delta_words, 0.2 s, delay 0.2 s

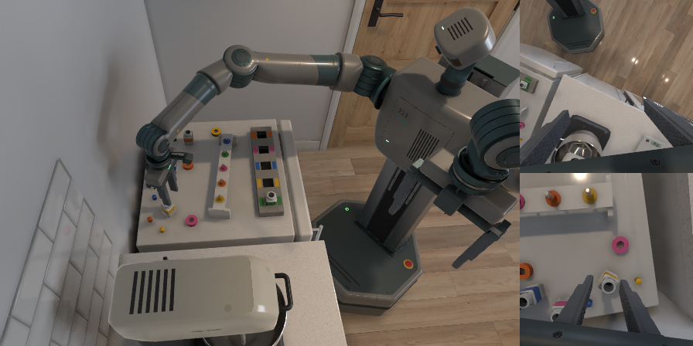R -252 988 662, 1 100 0, -24 0 -97, 46. L 323 590 323, 0 100 0, 64 0 -77, 128. Base. Camera 1940, 3 79 61, 100 -3 0

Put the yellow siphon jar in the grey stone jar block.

R left 21 down 16 near 2 tipleft 1 L right 0 tipaway 0 B500500500
